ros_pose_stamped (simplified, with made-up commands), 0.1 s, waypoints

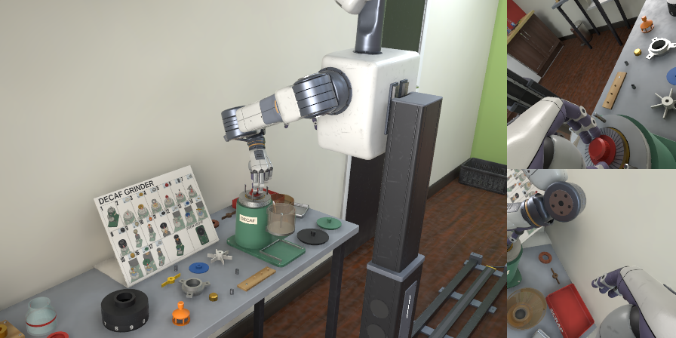R 450 -301 396, 0 0 -100, 87 50 0, 96, tips 15 -12 123, 21 106 124, 4 106 125, -13 107 122, -28 104 102. L 450 -29 220, 0 -1 -100, 79 -61 1, 31, tips 16 -24 124, 24 -69 125, 7 -70 125, -10 -41 61, -22 -40 55. Base. Camera -642 1353 961, 58 -73 -36, -77 -63 3
right_pose: {position: {x: 0.4500, y: -0.3006, z: 0.3957}, orientation: {x: -0.499, y: -0.866, z: 0.000, w: 0.001}}
right_gripper: {position: 0.0960}
right_thumb: {thumb_x: 0.0150, thumb_y: -0.0121, thumb_z: 0.1230}
right_index: {index_x: 0.0211, index_y: 0.1057, index_z: 0.1242}
right_middle: {middle_x: 0.0039, middle_y: 0.1063, middle_z: 0.1253}
right_ring: {ring_x: -0.0125, ring_y: 0.1067, ring_z: 0.1216}
right_little: {little_x: -0.0281, little_y: 0.1044, little_z: 0.1022}
left_pose: {position: {x: 0.4496, y: -0.0289, z: 0.2199}, orientation: {x: 0.897, y: 0.443, z: -0.003, w: 0.006}}
left_gripper: {position: 0.0307}
left_thumb: {thumb_x: 0.0156, thumb_y: -0.0238, thumb_z: 0.1243}
left_index: {index_x: 0.0242, index_y: -0.0694, index_z: 0.1250}
left_middle: {middle_x: 0.0066, middle_y: -0.0696, middle_z: 0.1253}
left_ring: {ring_x: -0.0100, ring_y: -0.0408, ring_z: 0.0609}
left_little: {little_x: -0.0217, little_y: -0.0397, little_z: 0.0550}
base: {forward: 0.0000, left: 0.0000, turn_left: 0.000}

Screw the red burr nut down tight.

right_pose: {position: {x: 0.4509, y: -0.3002, z: 0.3961}, orientation: {x: -0.499, y: -0.866, z: -0.001, w: -0.004}}
right_thumb: {thumb_x: 0.0149, thumb_y: -0.0120, thumb_z: 0.1231}
right_index: {index_x: 0.0211, index_y: 0.1056, index_z: 0.1242}
right_ring: {ring_x: -0.0126, ring_y: 0.1067, ring_z: 0.1216}
left_pose: {position: {x: 0.4491, y: -0.0282, z: 0.2185}, orientation: {x: 0.810, y: 0.586, z: -0.004, w: 0.005}}
left_thumb: {thumb_x: 0.0158, thumb_y: -0.0236, thumb_z: 0.1243}
left_index: {index_x: 0.0241, index_y: -0.0687, index_z: 0.1250}
left_middle: {middle_x: 0.0066, middle_y: -0.0692, middle_z: 0.1252}
left_ring: {ring_x: -0.0099, ring_y: -0.0406, ring_z: 0.0646}
left_little: {little_x: -0.0213, little_y: -0.0396, little_z: 0.0581}
base: {forward: 0.0000, left: -0.0001, turn_left: 0.000}
